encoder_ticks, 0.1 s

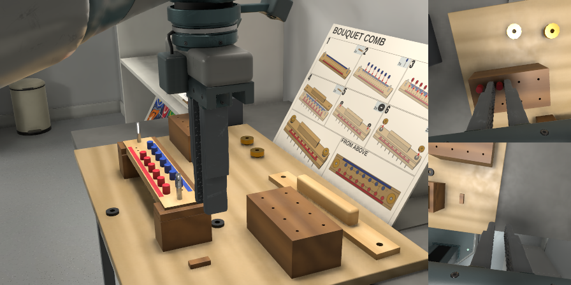R joints 138 72 -122 120 -72 96 -135, 453 -431 184, 0 0 -100, -2 -100 0, 18. L joints 118 23 -126 93 -63 67 -125, 642 138 91, 0 0 -100, -2 -100 0, 18. Torso joints 622. Camera 273 -921 441, 33 88 -35, 93 -37 -3
3617,2873,659,3409,1232,3136,512,18,3390,2313,616,3103,1326,2811,623,18,622

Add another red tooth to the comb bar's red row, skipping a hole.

3617,2873,659,3409,1232,3136,512,18,3390,2313,616,3102,1326,2812,622,18,622
